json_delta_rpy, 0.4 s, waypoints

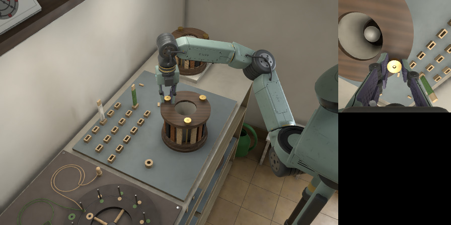R 732 35 1060, 0 0 -100, 70 71 0, 25. Base. Camera 183 762 1916, 41 -56 -72, -80 -59 0

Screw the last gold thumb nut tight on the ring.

{"arm": {"position": {"x": 0.3, "y": -0.5, "z": 0.1}, "rotation": {"roll": 0.0, "pitch": 0.0, "yaw": -56.2}, "grip": 0.18}, "base": {"forward": -0.6, "left": -0.2, "turn_left": 0.0}}
